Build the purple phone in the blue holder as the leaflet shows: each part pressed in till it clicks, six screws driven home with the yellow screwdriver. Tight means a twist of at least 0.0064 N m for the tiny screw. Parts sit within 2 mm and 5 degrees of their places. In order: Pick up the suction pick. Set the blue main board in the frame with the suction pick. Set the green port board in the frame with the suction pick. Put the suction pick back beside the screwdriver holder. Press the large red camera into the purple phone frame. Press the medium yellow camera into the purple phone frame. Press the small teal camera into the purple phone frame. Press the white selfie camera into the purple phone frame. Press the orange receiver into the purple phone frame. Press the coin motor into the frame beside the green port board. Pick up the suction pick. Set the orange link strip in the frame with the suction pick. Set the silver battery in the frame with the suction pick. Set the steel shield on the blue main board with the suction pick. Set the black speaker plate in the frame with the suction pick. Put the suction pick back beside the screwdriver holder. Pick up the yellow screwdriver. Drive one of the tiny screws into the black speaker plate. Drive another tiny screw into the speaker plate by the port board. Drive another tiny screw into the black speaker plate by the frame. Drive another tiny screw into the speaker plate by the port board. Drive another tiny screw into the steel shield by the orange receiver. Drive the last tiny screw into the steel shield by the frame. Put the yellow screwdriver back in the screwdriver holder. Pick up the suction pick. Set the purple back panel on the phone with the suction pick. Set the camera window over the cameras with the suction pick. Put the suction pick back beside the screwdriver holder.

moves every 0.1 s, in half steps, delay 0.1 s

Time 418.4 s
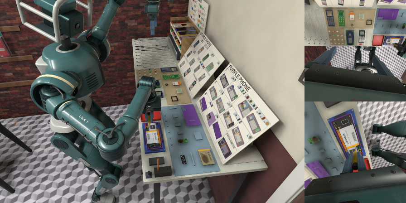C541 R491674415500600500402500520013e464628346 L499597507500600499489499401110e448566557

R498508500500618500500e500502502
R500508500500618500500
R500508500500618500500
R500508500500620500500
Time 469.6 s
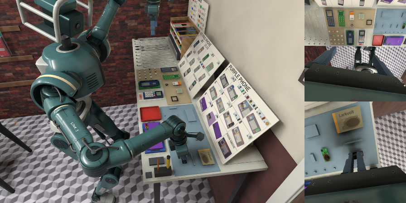C541 R530687374523597503510500401011e452631335 L499597507500600499489499401110e448567557

R476462528
R452464554
R431478578
R419492592
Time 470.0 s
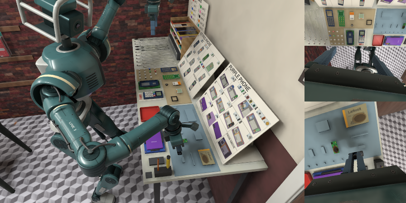C541 R523680382524597503510500401011e452629334 L499597507500600499489499401110e448566557

R414500597
R412500599
R412502599e528504524
R414502599
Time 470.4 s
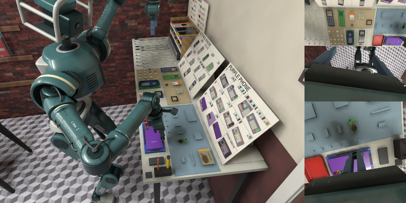C541 R502680405524597502510500401011e455630337 L499597506500600499489499401110e448567557

R423506589
R433516577
R457524547
R481528521
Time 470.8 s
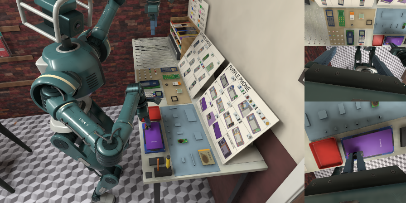C541 R489683421524597502510500401011e463634346 L499597507500600499489499401110e448567557

R495520505
R500506502502500500500
R500500500
hold
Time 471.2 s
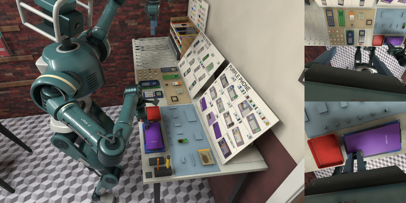C541 R488685421523597503510501401011e462635346 L499597507500600499489499401110e448567557

hold
R500504500
R500508500
R500508500
R500506500
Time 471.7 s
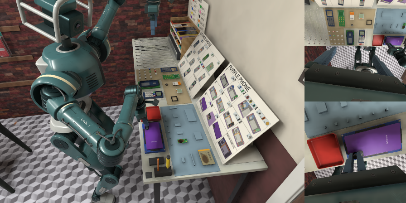C541 R488686421523597503510501401011e462636346 L499597507500600499489499401110e448567557

R500506500
R500506500
hold
R500504500
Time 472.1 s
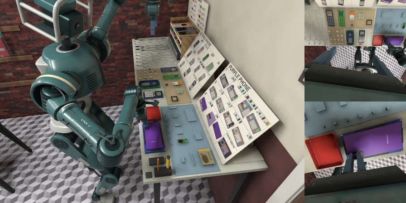C541 R488687421524597503510501401011e462636346 L499597507500600499489499401110e448567557

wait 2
R500506498512500502500
R500508498527500504500
R501508496539500504500
R501510496541500506500
